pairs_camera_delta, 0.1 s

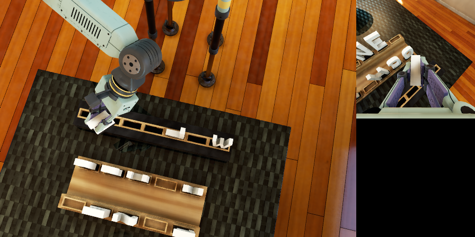R -205 9 829, -52 54 66, -58 -79 19, 17. Base. Camera 1745, 1 -24 -97

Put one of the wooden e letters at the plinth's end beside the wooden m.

position x=-20 y=-10 z=+7 rotation rx=-0.2 ry=+2.1 rz=+10.0 grip=-17 | base forward=+0 left=+0 turn_left=+0.0
